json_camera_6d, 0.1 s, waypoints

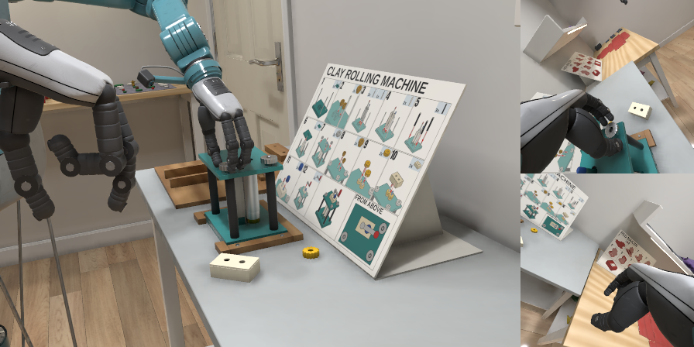R -137 18 420, 8 95 29, 99 -9 4, 24, tips 15 19 125, 15 74 125, 6 43 74. L -55 -20 908, 10 96 25, -62 -14 77, 35, tips 15 -22 124, 24 -71 125, 6 -72 125. Base. Camera 393, -8 -95 -29
{"right": {"position": [-0.137, 0.018, 0.420], "rotation": [-0.066, -0.290, 0.955, 0.995, -0.093, 0.041], "gripper": 0.024, "thumb": [0.015, 0.019, 0.125], "index": [0.015, 0.074, 0.125], "middle": [0.006, 0.043, 0.074]}, "left": {"position": [-0.055, -0.020, 0.908], "rotation": [-0.778, 0.234, -0.583, -0.620, -0.135, 0.773], "gripper": 0.035, "thumb": [0.015, -0.022, 0.124], "index": [0.024, -0.071, 0.125], "middle": [0.006, -0.072, 0.125]}, "base": [0.000, 0.000, 0.000]}

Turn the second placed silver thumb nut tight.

{"right": {"position": [-0.137, 0.018, 0.421], "rotation": [-0.066, -0.293, 0.954, 0.995, -0.094, 0.040], "gripper": 0.025, "thumb": [0.015, 0.019, 0.125], "index": [0.015, 0.074, 0.125], "middle": [0.006, 0.044, 0.074]}, "left": {"position": [-0.055, -0.020, 0.908], "rotation": [-0.778, 0.235, -0.583, -0.620, -0.136, 0.773], "gripper": 0.025, "thumb": [0.015, -0.027, 0.124], "index": [0.024, -0.066, 0.125], "middle": [0.006, -0.068, 0.126]}, "base": [0.000, 0.000, 0.000]}
